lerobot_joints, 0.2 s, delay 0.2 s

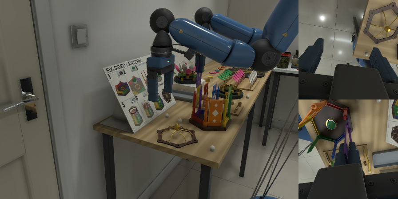R joints -34 23 89 0 -113 -55, 480 57 242, 0 0 -100, 100 -1 0, 6. L joints 27 18 97 0 -114 -27, 482 417 235, 0 0 -100, 0 -100 0, 94. Torso joints 832. Base. Camera 126 1092 489, 48 -81 -34, -86 -51 0
{"right_j1.pos": -34.4, "right_j2.pos": 23.2, "right_j3.pos": 89.4, "right_j4.pos": -0.3, "right_j5.pos": -112.5, "right_j6.pos": -55.4, "right_grip.pos": 7, "left_j1.pos": 26.6, "left_j2.pos": 17.7, "left_j3.pos": 96.6, "left_j4.pos": 0.0, "left_j5.pos": -114.3, "left_j6.pos": -26.6, "left_grip.pos": 100, "t1.pos": 831.8, "forward.pos": 0.0, "left.pos": 0.0, "turn_left.pos": 0.0}

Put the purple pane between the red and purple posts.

{"right_j1.pos": -34.4, "right_j2.pos": 21.2, "right_j3.pos": 81.8, "right_j4.pos": -0.3, "right_j5.pos": -102.9, "right_j6.pos": -55.3, "right_grip.pos": 5, "left_j1.pos": 26.6, "left_j2.pos": 17.7, "left_j3.pos": 96.6, "left_j4.pos": 0.0, "left_j5.pos": -114.3, "left_j6.pos": -26.6, "left_grip.pos": 100, "t1.pos": 831.7, "forward.pos": 0.1, "left.pos": 0.1, "turn_left.pos": 0.0}
